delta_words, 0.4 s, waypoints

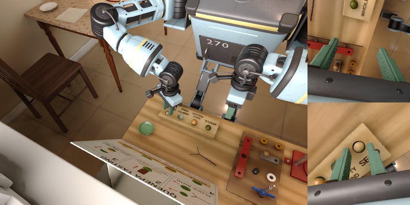R 5 699 482, -8 100 -5, -53 0 85, 29. L 228 568 391, 0 100 1, 47 -1 88, 70. Base. Camera 743, -7 80 60, 100 8 0

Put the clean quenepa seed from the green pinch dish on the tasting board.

R right 4 up 68 away 8 tipaway 0 open 41 L right 0 B500500500
